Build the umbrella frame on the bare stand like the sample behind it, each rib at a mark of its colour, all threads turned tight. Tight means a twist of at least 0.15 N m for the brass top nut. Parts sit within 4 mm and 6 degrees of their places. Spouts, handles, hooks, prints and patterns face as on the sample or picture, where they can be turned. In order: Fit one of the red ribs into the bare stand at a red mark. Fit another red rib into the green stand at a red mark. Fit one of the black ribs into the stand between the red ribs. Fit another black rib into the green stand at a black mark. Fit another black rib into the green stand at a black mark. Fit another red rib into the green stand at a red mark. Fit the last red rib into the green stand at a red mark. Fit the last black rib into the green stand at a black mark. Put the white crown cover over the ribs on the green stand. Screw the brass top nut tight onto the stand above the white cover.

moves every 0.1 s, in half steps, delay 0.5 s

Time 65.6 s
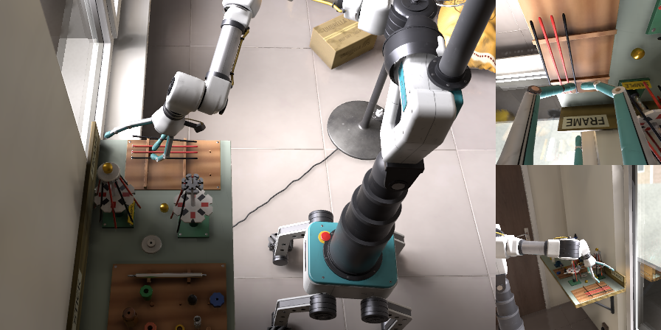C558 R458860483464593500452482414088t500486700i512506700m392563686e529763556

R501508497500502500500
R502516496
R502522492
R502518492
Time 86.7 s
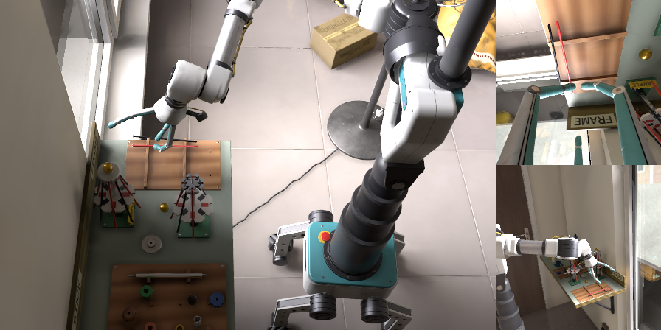C558 R458858491466594500452482414088t500487699i511506700m392563686e532759562

R502498499500500500500
hold
hold
hold
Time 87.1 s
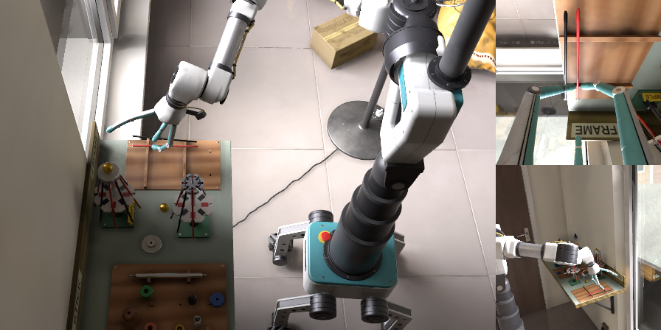C558 R457864493464593498457482412088t500487699i511506700m392563686e534762563

R502506499
R503516501500502500500
R503520501
R502518499
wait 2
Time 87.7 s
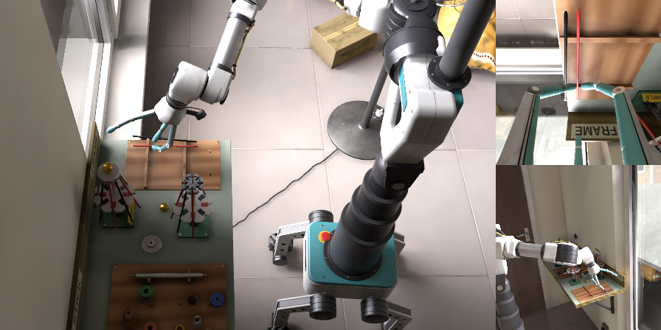C558 R457864493464593498457482412088t500487699i511506700m392563686e534762563

hold
hold
Rt500502501i496498500
hold
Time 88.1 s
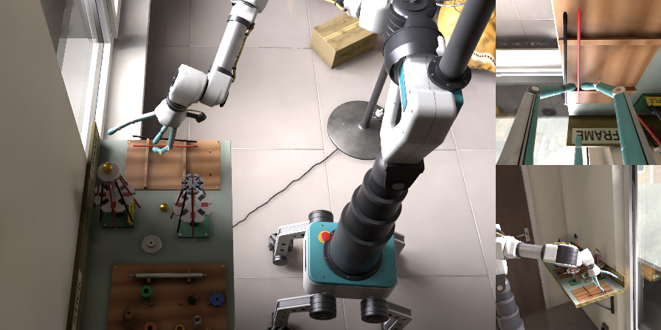C558 R457868494464593499456482412088t500487699i511506700m392563686e534765563

Rt500503500
Rt500505499i497498499
Ri498499500
Rt500504500i498499500
Rt500504500i496497500
Ri496496499
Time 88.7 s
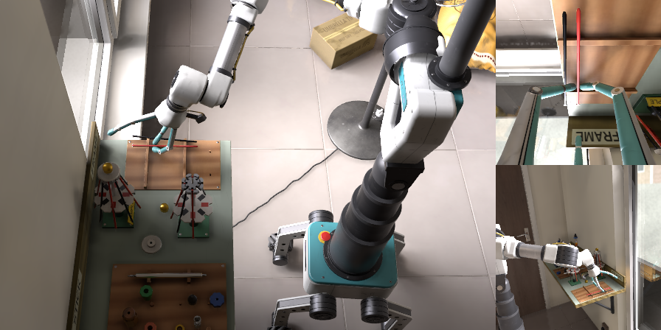C558 R457868494464593499456482412084t500489700i508505700m392563686e534765563

Rt500504499i496495498
Rt500505498i496493497
hold
Rt500504498i497492497
